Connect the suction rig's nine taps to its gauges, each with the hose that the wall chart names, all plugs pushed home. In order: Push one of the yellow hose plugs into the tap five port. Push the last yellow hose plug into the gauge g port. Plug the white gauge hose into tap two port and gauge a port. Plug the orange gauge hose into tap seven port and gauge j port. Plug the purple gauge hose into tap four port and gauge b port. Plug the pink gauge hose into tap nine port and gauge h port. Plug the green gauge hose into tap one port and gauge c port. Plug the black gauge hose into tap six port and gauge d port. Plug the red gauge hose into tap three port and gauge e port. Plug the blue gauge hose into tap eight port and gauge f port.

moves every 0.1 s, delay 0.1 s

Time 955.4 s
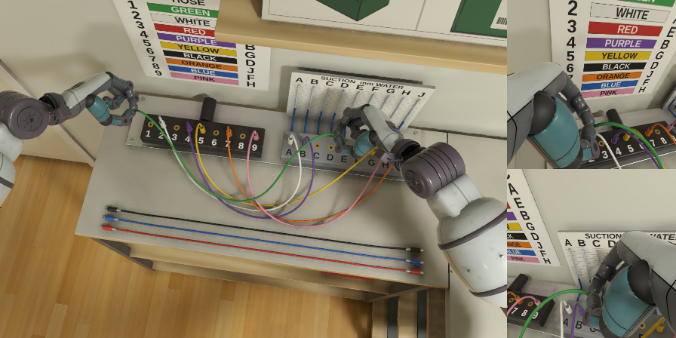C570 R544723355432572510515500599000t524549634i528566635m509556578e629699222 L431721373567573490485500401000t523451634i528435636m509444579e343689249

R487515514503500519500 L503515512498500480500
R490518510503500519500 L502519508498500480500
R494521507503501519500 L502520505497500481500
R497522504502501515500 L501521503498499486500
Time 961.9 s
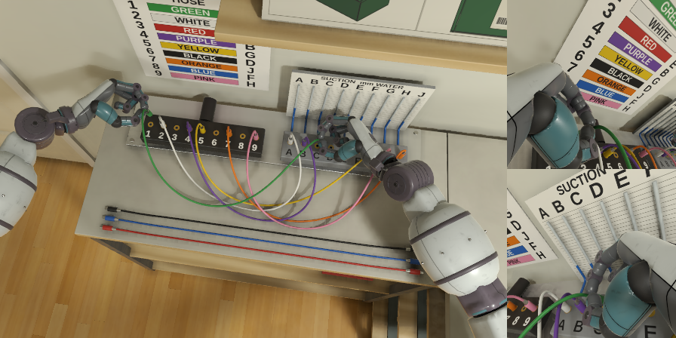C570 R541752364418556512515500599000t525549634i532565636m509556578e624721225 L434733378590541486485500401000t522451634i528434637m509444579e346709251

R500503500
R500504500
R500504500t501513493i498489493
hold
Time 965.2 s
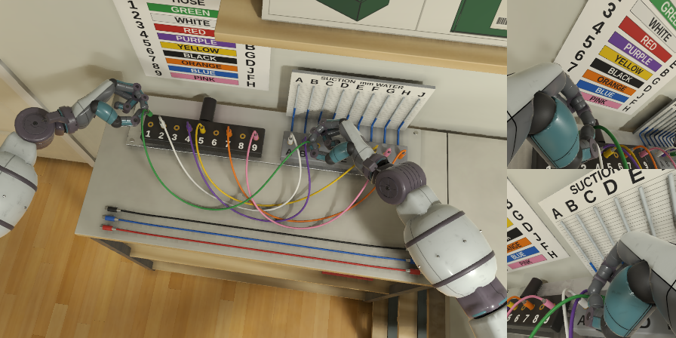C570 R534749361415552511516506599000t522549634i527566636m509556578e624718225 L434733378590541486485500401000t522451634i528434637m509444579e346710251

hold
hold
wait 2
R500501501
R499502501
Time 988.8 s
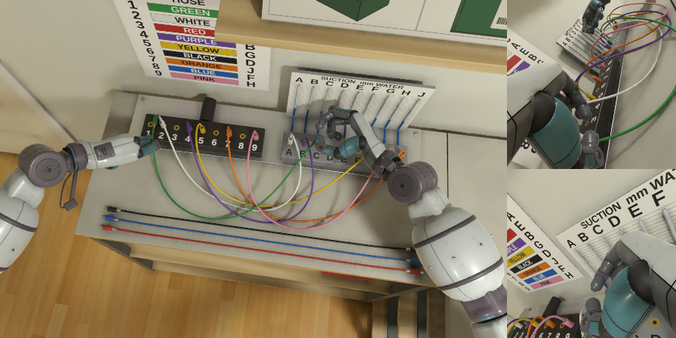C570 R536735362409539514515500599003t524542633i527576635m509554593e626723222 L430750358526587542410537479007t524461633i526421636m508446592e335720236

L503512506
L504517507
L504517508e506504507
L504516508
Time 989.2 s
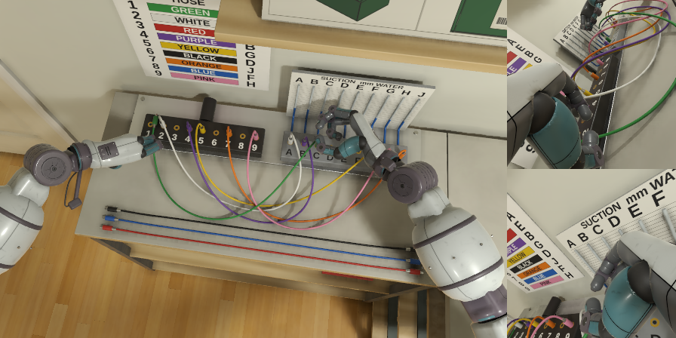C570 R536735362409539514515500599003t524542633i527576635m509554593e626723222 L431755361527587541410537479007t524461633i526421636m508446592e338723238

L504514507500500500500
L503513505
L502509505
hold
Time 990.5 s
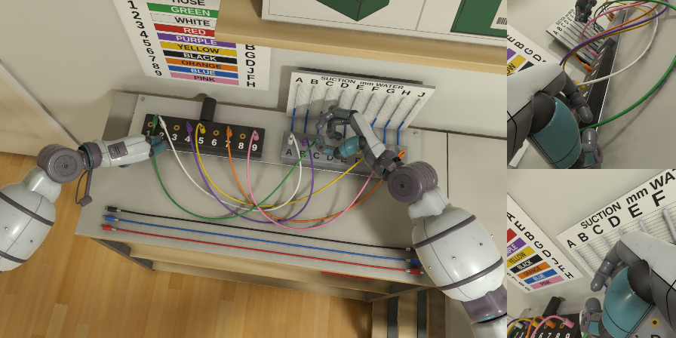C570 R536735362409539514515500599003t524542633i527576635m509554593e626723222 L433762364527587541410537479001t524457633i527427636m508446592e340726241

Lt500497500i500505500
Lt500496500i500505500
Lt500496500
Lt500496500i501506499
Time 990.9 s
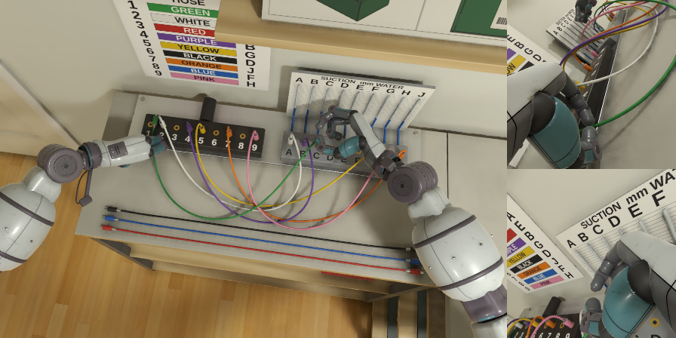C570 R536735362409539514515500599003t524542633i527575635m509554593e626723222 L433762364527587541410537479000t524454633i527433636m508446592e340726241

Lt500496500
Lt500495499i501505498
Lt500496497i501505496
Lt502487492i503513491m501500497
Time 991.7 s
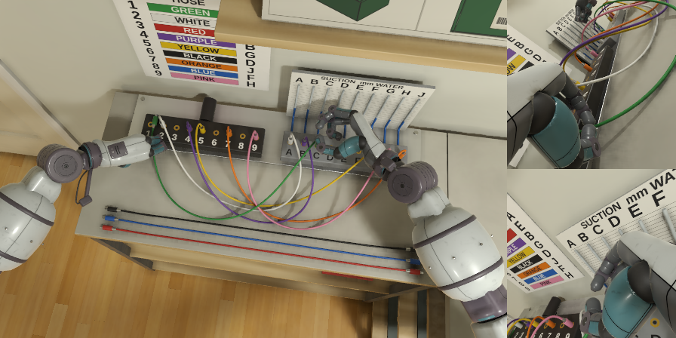C570 R536735362409539514515500599003t524542633i527576635m509554593e626723222 L433762364527587541410537479000t525451634i528435636m509446588e340726240

L500498500t503478486m500500496
L499494500m500500496
L498490498m500500496
L497488496m500500496
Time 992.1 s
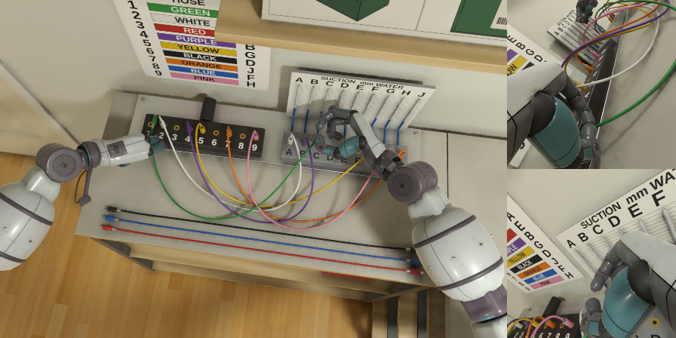C570 R536735362409539514515500599003t524542633i527576635m509554593e626723222 L432760364527587541410537479000t524451634i528435636m509445583e340725240

L495487493498498501500m500500497
L492487490495494502500m500499497
L489489486492491503500
L487493483490490504500
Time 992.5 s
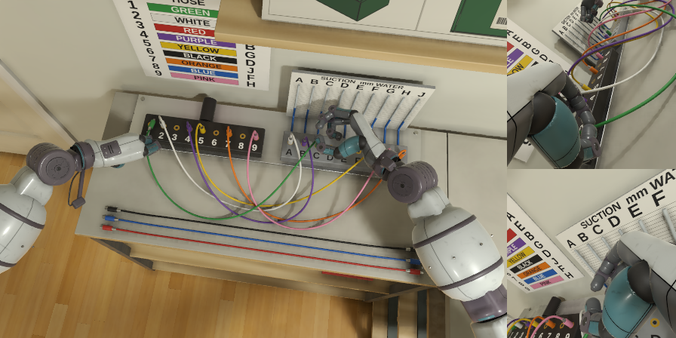C570 R536735362409539514515500599003t524542633i527576635m509554593e626723222 L429755359521591537411533470000t524451634i528435636m509445579e336719237

L486497482490488505500
L487503482489488505500e490483490
L488509484489488505500e494486495
L490513487489488506500
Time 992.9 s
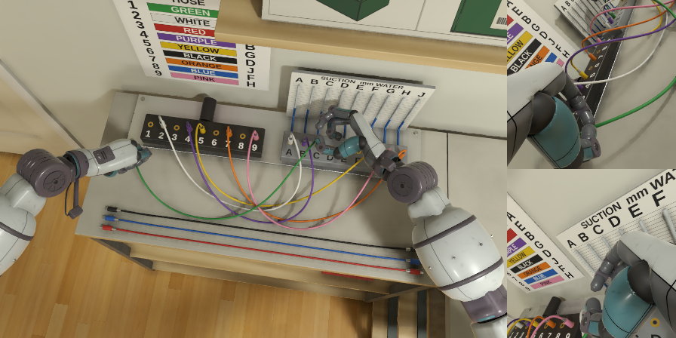C570 R536735362409539514515500599003t524542633i527576635m509554593e625723222 L422756351508597525416520450000t524451634i528435636m509445578e332712233

L493516491489488505500
L496517494489489505500
L497517496492492504500
L498515498496496502500
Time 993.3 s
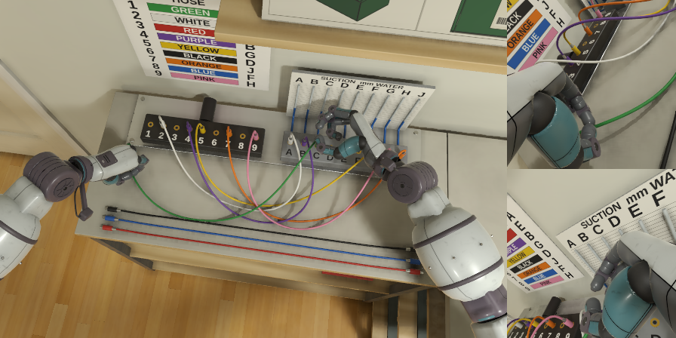C570 R536735362409539514515500599003t524542633i527576635m509554593e626723222 L420763348499599511424506435000t524451634i528435636m509445578e333712235

L499512499
L500510499
L500506500
L500502500
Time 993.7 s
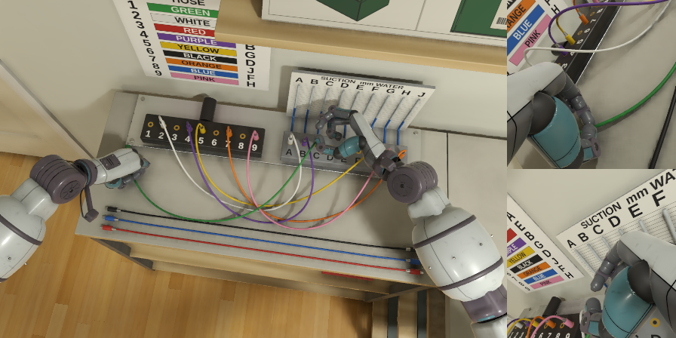C570 R536735362409539514515500599003t524542633i527575635m509554593e626723222 L419768347498600510425505434000t524451634i528435636m509445578e333713235

hold
hold
hold
Lt503481488i504518487m500500501
Lt501492494i501506494m500501507
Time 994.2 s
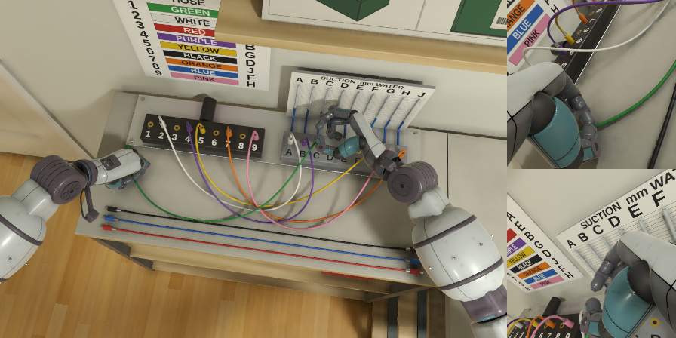C570 R536735362409539514515500599003t524542633i527576635m509554593e626723222 L419768347498600510425505434000t524451634i528435636m509445579e333713235

Lt500503498i499494498m499499509
Lt500507499i499490499m499501512
Lt500508501i499490500m500503506
Li499494501m500501505
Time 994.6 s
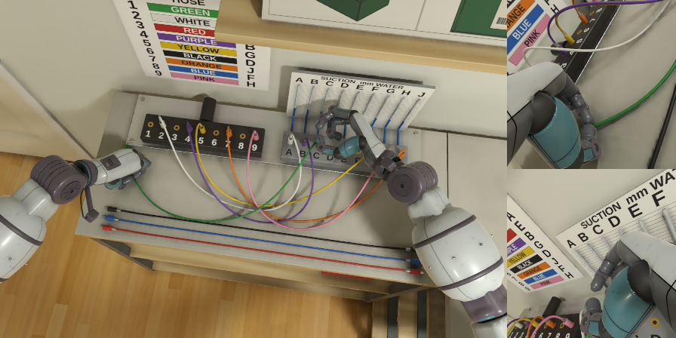C570 R536735362409539514515500599003t524542633i527576635m509554593e626723222 L419768347498600510425505434000t524455632i527428635m508445590e333713235

Lt500502501i500499501
Li500501500
hold
hold
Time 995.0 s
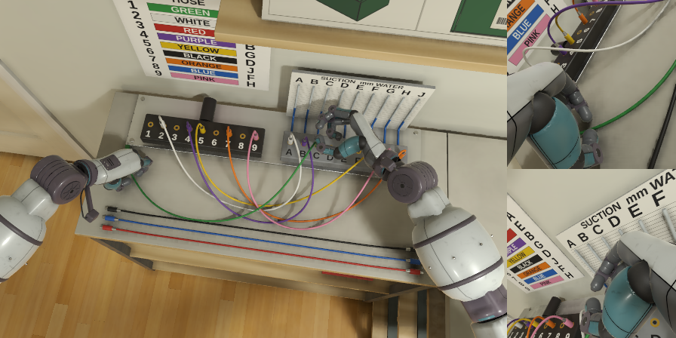C570 R536735362409539514515500599003t524542633i527576635m509554593e626723222 L419768347498600510425505434003t524459634i527425635m508446592e333713235

L500497500
L500493501
L499488502501502501500
L499486504502506502500
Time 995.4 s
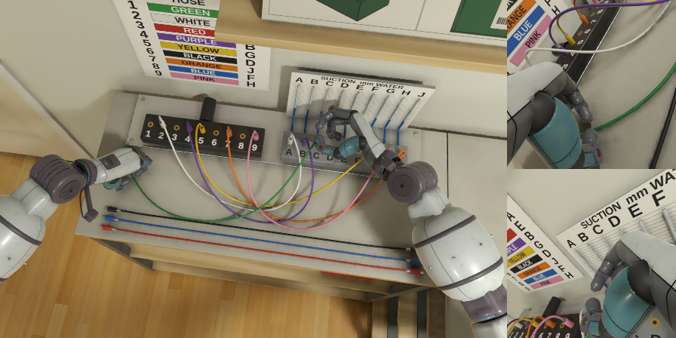C570 R536735362409539514515500599003t524542633i527576635m509554593e626723222 L419766347498599510425505434003t524459634i527425635m508446593e333713235

L498486505503510502500
L497488506504513503500
L496489508505515503500e503496505
L497490510505516503500
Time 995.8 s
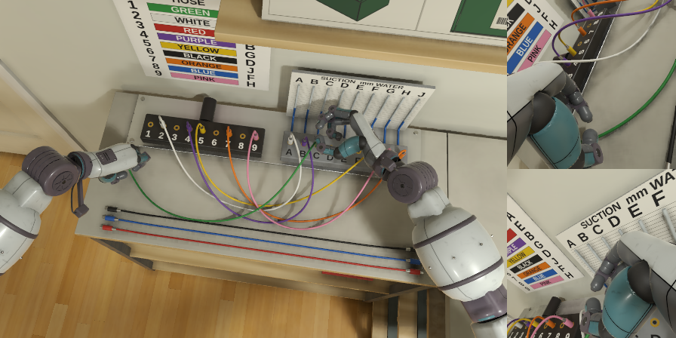C570 R536735362409539514515500599003t524542633i527576635m509554593e626723222 L418760350496599515416505445003t524459634i527425635m508446593e334712236

L495490512505515504500
L494492513505515504500
L493493514505515504500
L493494515505515503500
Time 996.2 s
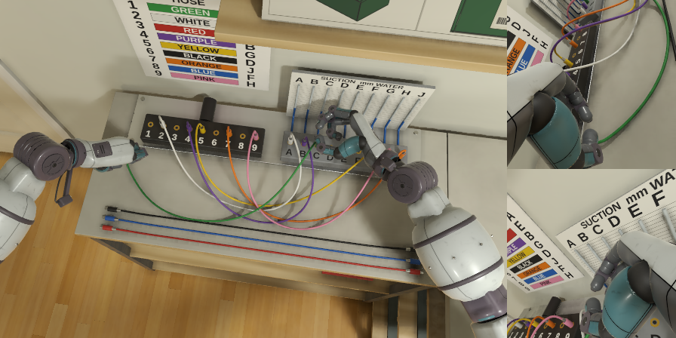C570 R536735362409539514515500599003t524542633i527576635m509554593e626723222 L416756356496597525405504470003t524459634i527425635m508446593e337712241

L492494516505515503500
L492495517505514504500
L494496513504510503500
hold
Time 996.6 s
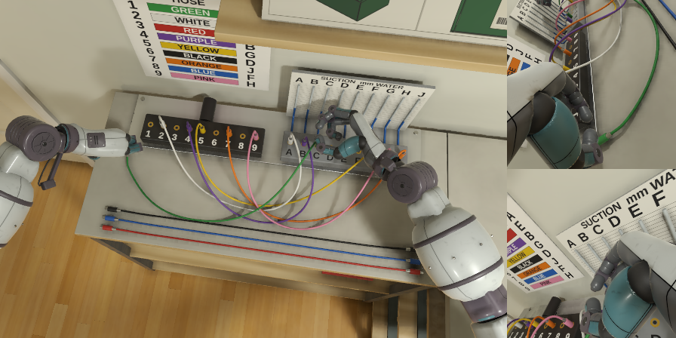C570 R536735362409539514515500599003t524542633i527576635m509554593e626723222 L413753362498594533401501489003t524459634i527425635m508446593e341713245

hold
hold
L500500500
hold
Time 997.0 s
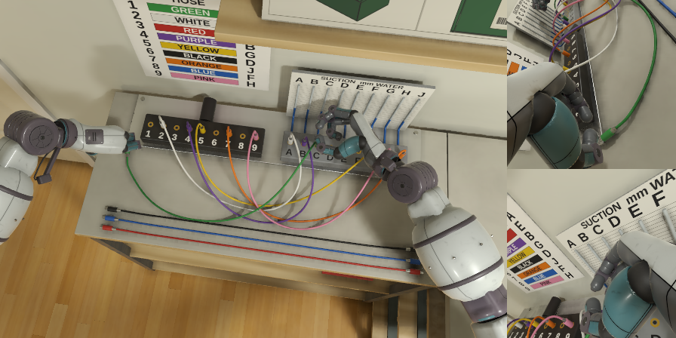C570 R536735362409539514515500599003t524542633i527576635m509554593e626723222 L412753364498594534400500493003t524459634i527425635m508446593e342713246

L501502500
L502509498501500499500
L503517496502500497500e495503494
L503521496502500496500e494506491
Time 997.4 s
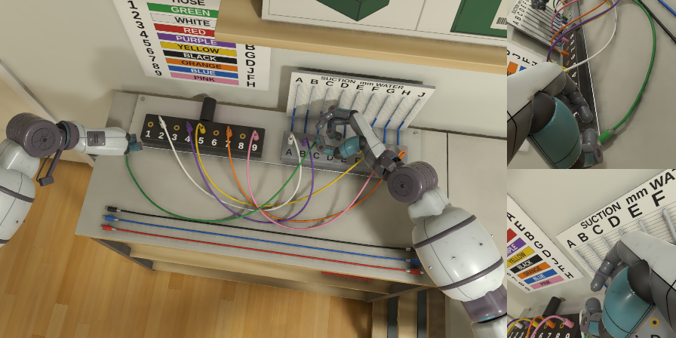C570 R536735362409539514515500599003t524542633i527576635m509554593e626723222 L413757363499594535400502493003t524459634i527425635m508446593e341714245

L503520497502501497500
L502519498502501498500
L501517499501500498500
L500514499
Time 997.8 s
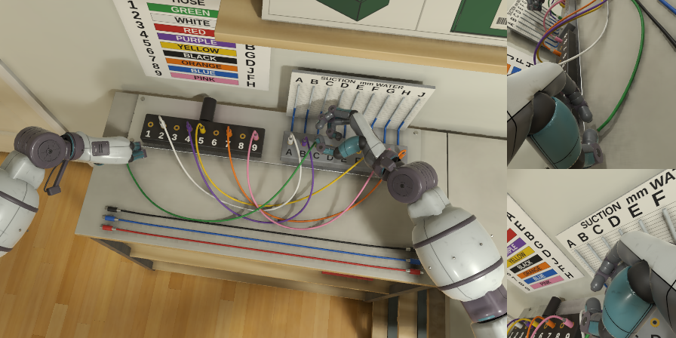C570 R536735362409539514515500599003t524542633i527576635m509554593e625723222 L415765362503593537400506493003t524459634i527425635m508446593e340718242

L500511499
L500508500
L500506500
L500503500
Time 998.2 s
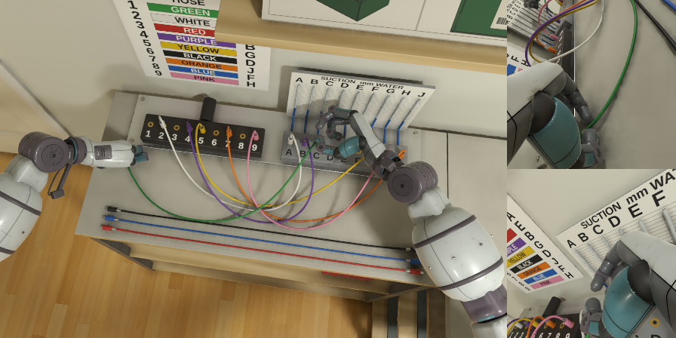C570 R536735362409539514515500599003t524542633i527576635m509554593e625723222 L414768362503593538400506493003t524459633i527425635m508446593e340719242

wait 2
Lt500498500i500502500
Lt500496500i500505500
hold
Lt500496500i500504500
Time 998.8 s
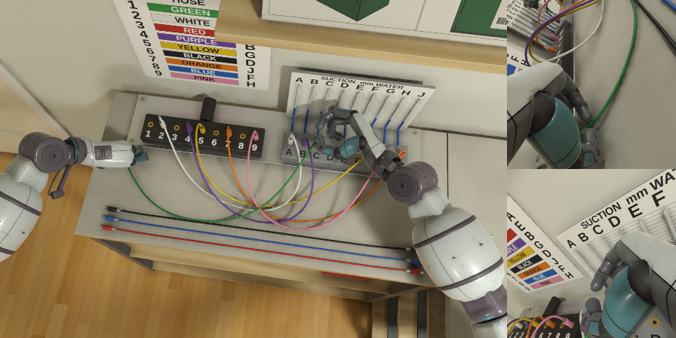C570 R536735362409539514515500599003t524542633i527576635m509554593e626723222 L415768362503593538400506493000t524456633i527427635m508446593e340719242

Lt500497500i500504501
Lt500497500i500504501
Lt500496500i500504501
Lt500496500i500505500
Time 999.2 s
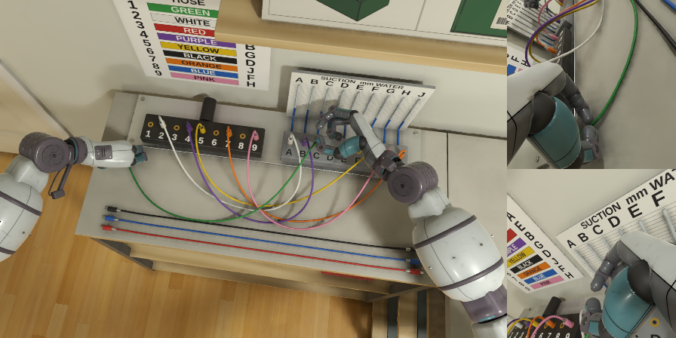C570 R536735362409539514515500599003t524542633i527576635m509554593e626723222 L415768362504593538400507493000t524453634i527431636m508446593e340719242

Lt500495499i501505499
Lt500499499i501506499
Lt501494497i501506497m500500499
Lt502486492i502513492m500500497
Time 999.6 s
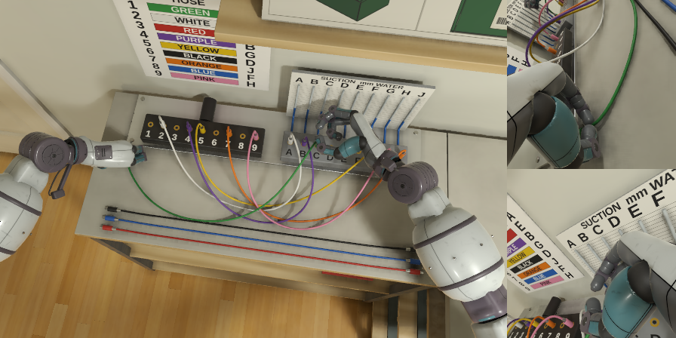C570 R536735362409539514515500599003t524542633i527576635m509554593e626723222 L415768362504593538400507493000t524452634i527433636m508446592e340719242

Lt503478487i504519487m500500496
Li504518488m500500496
Lt503483489i503516490m500500496
Lt503485491i503514492m500500496
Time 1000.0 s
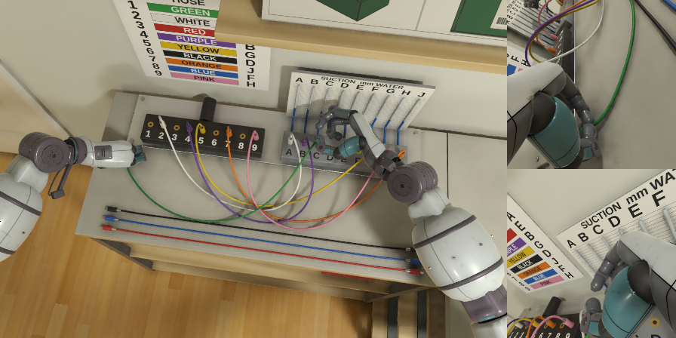C570 R536735362409539514515500599003t524542633i527576635m509554593e625723222 L414768362503593538400506493000t524450633i528434635m508446588e340719242

Li503515491m500500496
Lt503484491m500500496
Lt503483490m500500497
L500502500i503516490m500499497
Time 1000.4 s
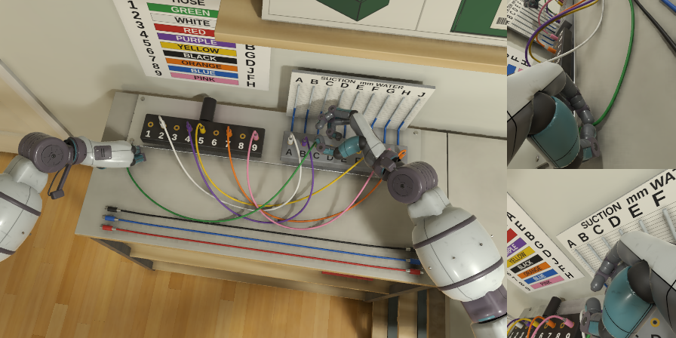C570 R536735362409539514515500599003t524542633i527576635m509554593e625723222 L414768362503593538400506493000t523451633i528434635m509446584e340719242

L500498500t504482490
L501493500t504482489i504517489
L501488500m500500499
L500486499t503485492i502514492m500499498
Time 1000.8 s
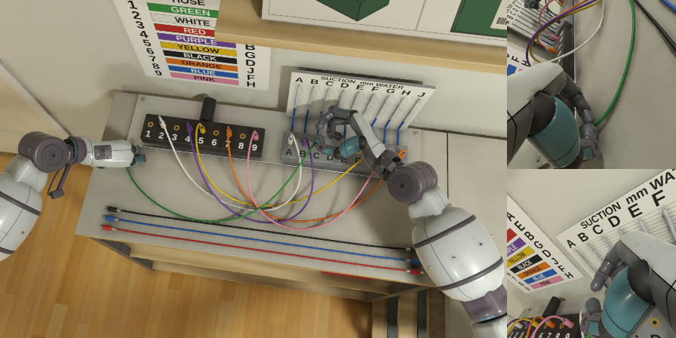C570 R536735362409539514515500599003t524542633i527576635m509554593e626723222 L415767362503593537400506493000t524450633i528433635m509445581e340718242

L500485498t502489494i502510494m500499497
L500486498t502490495i502510495
L500491499m500500499
Li502509495m500500501
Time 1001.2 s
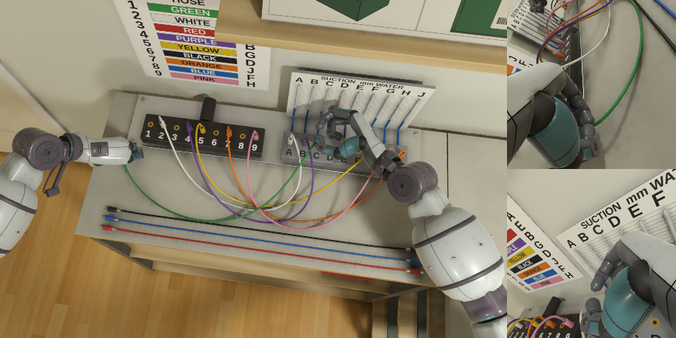C570 R536735362409539514515500599003t524542633i527576635m509554593e625723222 L415761361503593538400506493000t523451634i527433636m509444578e339717242

hold
Lt502491495
L500497501499499499500t502492496i501508496m500501501e500494502
L500486502495496496500m500501502e501493503
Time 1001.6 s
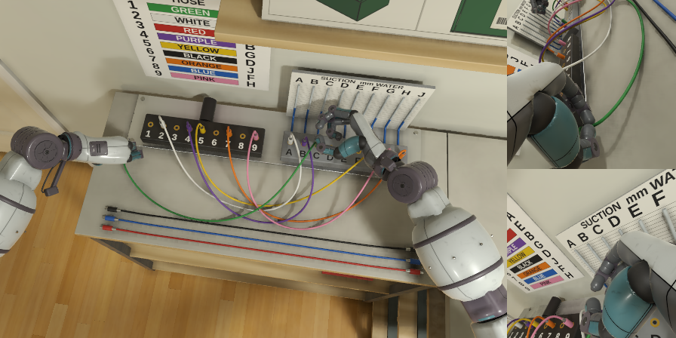C570 R536735362409539514515500599003t524542633i527576635m509554593e626723222 L415760361503593537400506493000t523451634i528433636m509444579e339716242

L500474503491492492500i501508495e503494505
L502469504489490490500t502493496i501506496e505494508
L503468507488490489500t502495497i501505497m500500503e507493510
L505469508488490489500m500501504e509493513
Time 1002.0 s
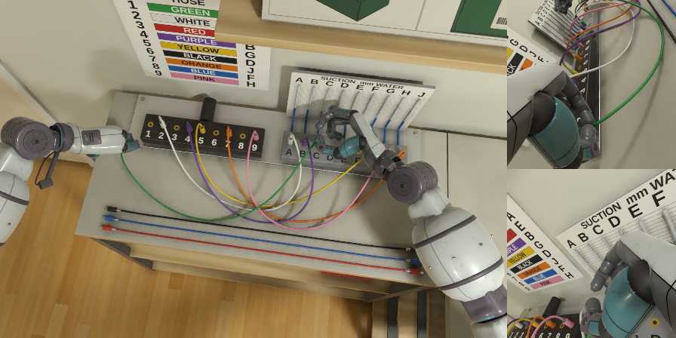C570 R536735362409539514515500599003t524542633i527576635m509554593e626723222 L415749362511596525403516480000t523451634i527433636m509445581e341713245

L506470509488490490500t502495498m500501504e509492512
L507471509488490490500m500500503
L508473509488490489500t502494497
L508475510489490489500i501506497
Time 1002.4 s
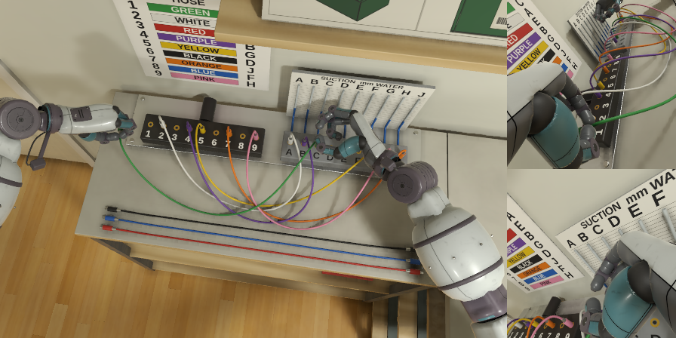C570 R536735362409539514515500599003t524542633i527576635m509554593e626723222 L419736365524597509411526462000t523451634i527433636m509446585e345710250

L508478511489490490500m500500499
L509480511488490489500t502493496i501507496
L509482511488490489500t502492496m500500498
L508486511489489490500m500500498
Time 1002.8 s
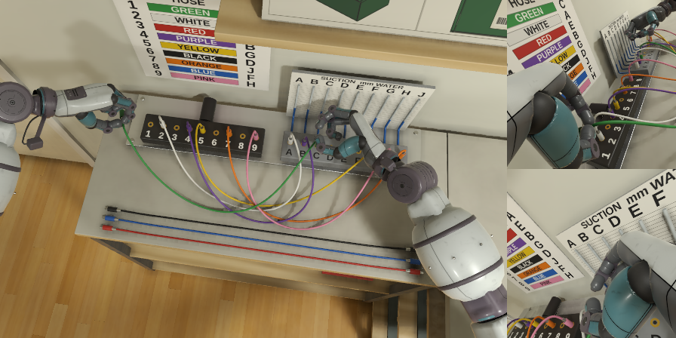C570 R536735362409539514515500599003t524542633i527576635m509554593e626723222 L423726369539592496423530444000t523451634i527433636m509445585e350709255

L508489510489489490500t502495497i501505497m500500499e504497504
L508492509488490489500t502495498m500500501
L507494509489490489500m500500502
L507498508489490489500m500500502
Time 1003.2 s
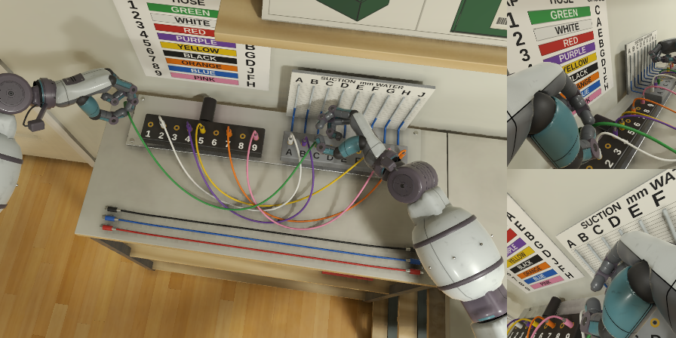C570 R536735362409539514515500599003t524542633i527575635m509554593e626723222 L427721373554583487437529428000t523451634i527433636m509445584e352709257

L507500507488490489500t502494497i501506497
L506503506488489490500t502493497
L505506505489489490500t502494497i501505497
L503508504489490489500t502495498
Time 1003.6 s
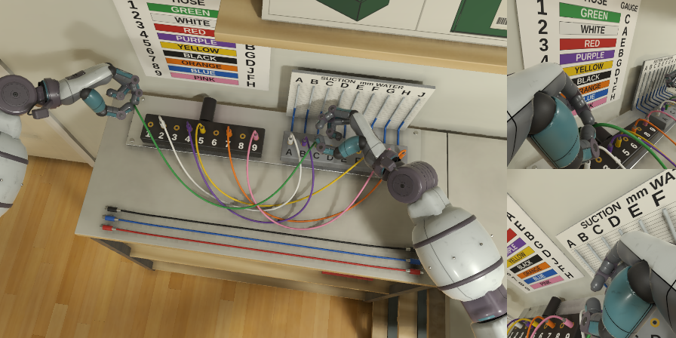C570 R536735362409539514515500599003t524542633i527576635m509554593e626723222 L431721376568571482454523414000t523451634i527433636m509445585e352712256

L503510504488490489500m500500501e495507494
L503512503488490489500e493505492
L503513502489489489500e492508491
L501515501489489489500
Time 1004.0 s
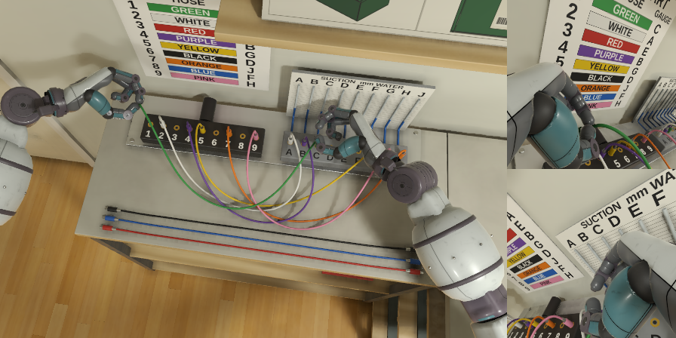C570 R536735362409539514515500599003t524542633i527576635m509554593e626723222 L433725377581555482470512405000t523451634i527433636m509445586e350715254

L500516500489490490500
L500518500492493493500
L501517500495496495500t502494497i501506497m500500499
L501511500t502493497
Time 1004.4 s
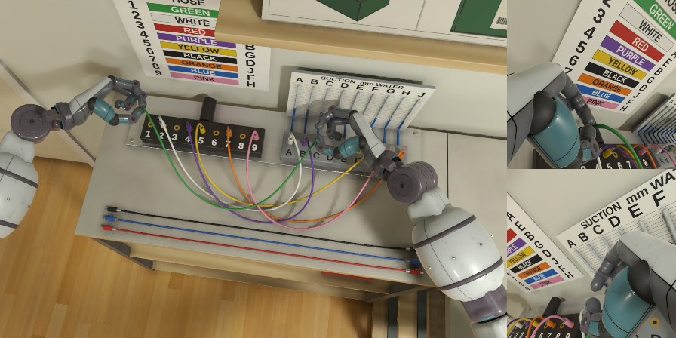C570 R536735362409539514515500599003t524542633i527575635m509554593e626723222 L434732377590542485483501401000t523451634i527433636m509445586e348720250

Lt502494497m500500498
Lt502495498i501505498m500500499
Lm500500501
hold
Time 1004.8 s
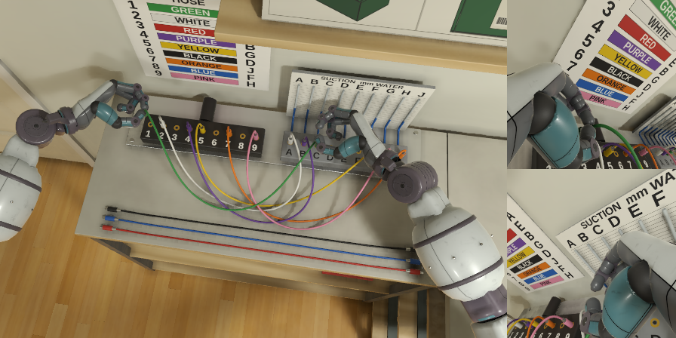C570 R536735362409539514515500599003t524542633i527575635m509554593e626723222 L434733377590541486484500401000t523451634i527433636m509445585e348720250

Lt502494497i501505497
Li501506497
Lt502493496i501506496m500500499
L498504500500500503500i501507496m500500498
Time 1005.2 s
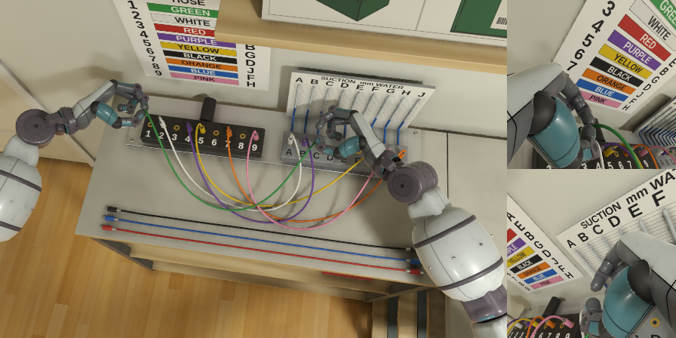C570 R536735362409539514515500599003t524542633i527576635m509554593e626723222 L434733378590541486484500401000t523452634i528433636m509445586e348720250

L495509501500499508500i501506496
L494512502501499510500t502495498i501504498
L496512501502500511500m500500501
L497513501501500510500m500500502
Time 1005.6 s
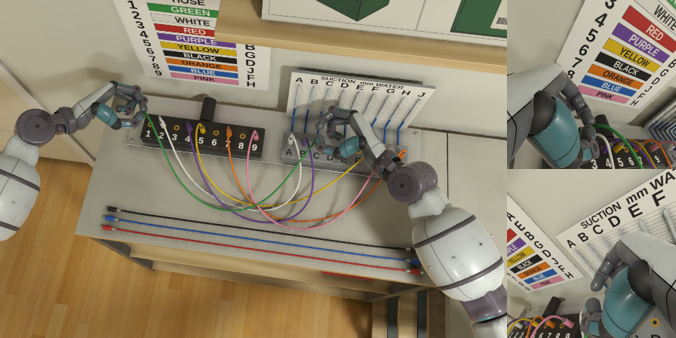C570 R536735362409539514515500599003t524542633i527575635m509554593e626723222 L432738378585550487485500401000t523451634i527433636m509445584e347718250

L498513501501500509500i501505497
L499514500501500507500t502494497i501506497
L500515500t502493497m500500499e500499500
L503512499i501507496m500500498
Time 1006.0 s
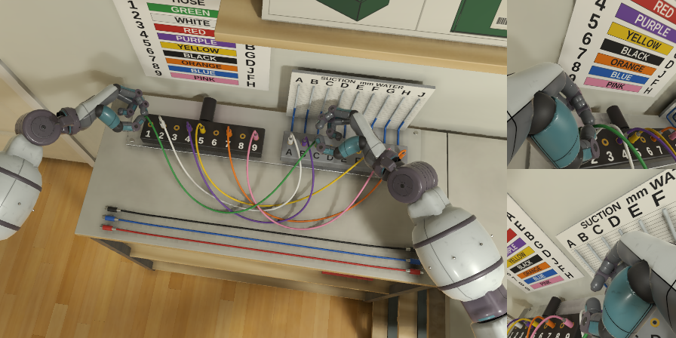C570 R536735362409539514515500599003t524542633i527576635m509554593e626723222 L431744378579560488485500401000t523451634i528433636m509445586e347716251

L508506499t502492496
L512504498i501508496m500500498
L514502498t502494497i501505497
L509502499t502495497m500500501
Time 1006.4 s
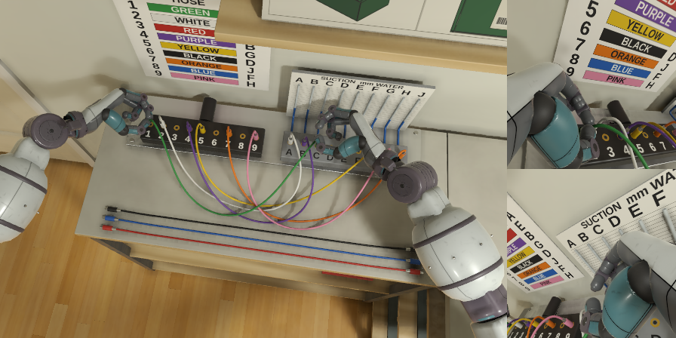C570 R536735362409539514515500599003t524542633i527576635m509554593e625723222 L435747378579560488485500401000t523451634i527433636m509445584e348717251

L502501500
L498501500m500500502
Lt502494497
Lt502493497i501506497
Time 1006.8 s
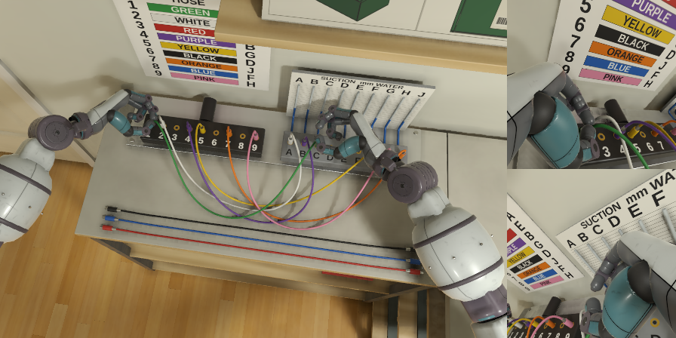C570 R536735362409539514515500599003t524542633i527576635m509554593e625723222 L436748378579560488485500401000t523452634i527433636m509445585e348717251

L500500500m500500499
Lt502492496i501507496
L501501500m500500498
L503501501m500500498
L503503501t502495498i501505498m500500499
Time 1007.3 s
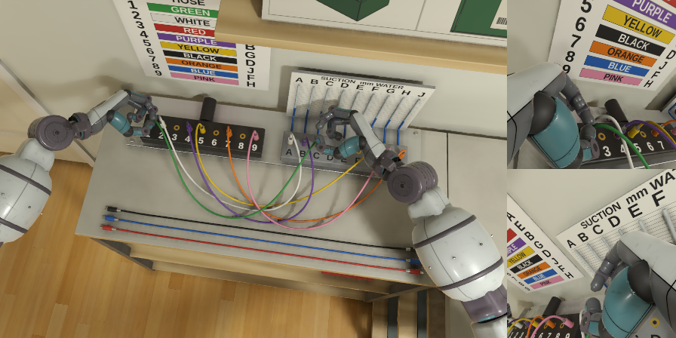C570 R536735362409539514515500599003t524542633i527576635m509554593e625723222 L436748378579560488485500401000t523451634i527433636m509445584e348718252

L501506501m500500501
L499507501i501505497m500500502
L499505501t502494497
L498504501
